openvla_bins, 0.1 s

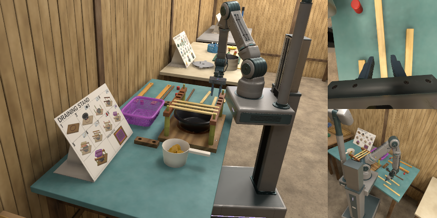R 352 -97 1911, -14 98 10, -95 -16 26, 38. Base. Camera 771, 4 -90 -43

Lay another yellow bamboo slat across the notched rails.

128 134 131 128 128 128 87 128 128 128
